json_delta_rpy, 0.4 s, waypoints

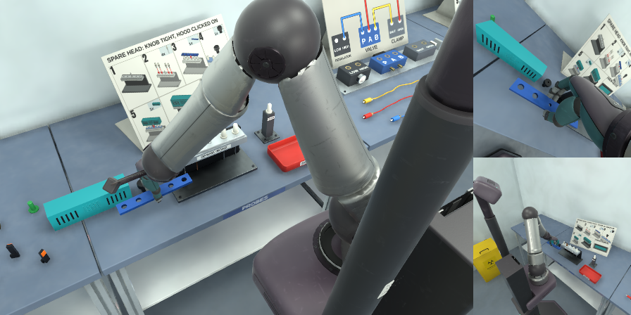R 440 261 951, 0 -5 -100, 100 1 0, 25, tips 16 26 125, 24 66 126, 7 66 125, -10 43 56, -22 42 51. Base. Camera -160 380 1657, 61 -35 -71, -49 -87 1

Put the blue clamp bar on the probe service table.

{"arm": {"position": {"x": 18.0, "y": -6.2, "z": -65.6}, "rotation": {"roll": -0.5, "pitch": -0.1, "yaw": 0.0}, "grip": 0.11, "thumb": {"thumb_x": 1.4, "thumb_y": 14.0, "thumb_z": -3.2}, "index": {"index_x": -0.9, "index_y": -7.5, "index_z": -2.0}, "middle": {"middle_x": -0.7, "middle_y": -5.7, "middle_z": -2.0}, "ring": {"ring_x": -0.3, "ring_y": -0.7, "ring_z": 0.2}, "little": {"little_x": 0.4, "little_y": 0.0, "little_z": -0.1}}}
